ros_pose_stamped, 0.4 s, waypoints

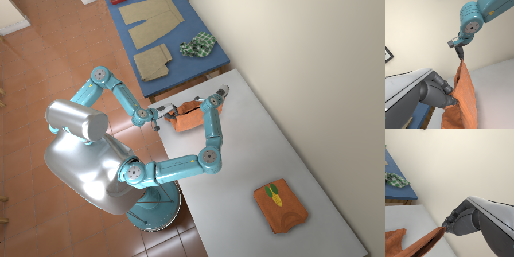R 668 -298 1068, 36 9 -93, 93 -11 35, 0, tips 10 44 124, 21 46 124, 5 53 127. L 431 -143 1067, 25 -29 -92, -96 7 -29, 0, tips 13 -41 125, 22 -50 126, 3 -52 126. Base. Camera 22 -665 2118, 33 34 -88, 54 -84 -12
right_pose: {position: {x: 0.6676, y: -0.2983, z: 1.0675}, orientation: {x: 0.727, y: 0.661, z: 0.165, w: 0.090}}
right_gripper: {position: 0.0000}
right_thumb: {thumb_x: 0.0105, thumb_y: 0.0443, thumb_z: 0.1240}
right_index: {index_x: 0.0209, index_y: 0.0456, index_z: 0.1240}
right_middle: {middle_x: 0.0052, middle_y: 0.0526, middle_z: 0.1266}
left_pose: {position: {x: 0.4308, y: -0.1428, z: 1.0675}, orientation: {x: 0.652, y: -0.733, z: 0.195, w: 0.001}}
left_gripper: {position: 0.0000}
left_thumb: {thumb_x: 0.0125, thumb_y: -0.0413, thumb_z: 0.1249}
left_index: {index_x: 0.0217, index_y: -0.0500, index_z: 0.1256}
left_middle: {middle_x: 0.0026, middle_y: -0.0518, middle_z: 0.1257}
base: {forward: 0.0000, left: 0.0000, turn_left: 0.000}

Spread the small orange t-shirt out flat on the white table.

right_pose: {position: {x: 0.6471, y: -0.3298, z: 1.0424}, orientation: {x: 0.744, y: 0.644, z: 0.165, w: 0.062}}
right_gripper: {position: 0.0004}
right_thumb: {thumb_x: 0.0206, thumb_y: 0.0812, thumb_z: 0.1027}
right_index: {index_x: 0.0173, index_y: 0.0232, index_z: 0.1112}
right_middle: {middle_x: 0.0052, middle_y: 0.0364, middle_z: 0.1179}
left_pose: {position: {x: 0.4106, y: -0.1734, z: 1.0424}, orientation: {x: 0.624, y: -0.753, z: 0.204, w: 0.050}}
left_thumb: {thumb_x: 0.0203, thumb_y: -0.0816, thumb_z: 0.1025}
left_index: {index_x: 0.0177, index_y: -0.0242, index_z: 0.1108}
left_middle: {middle_x: 0.0047, middle_y: -0.0373, middle_z: 0.1177}
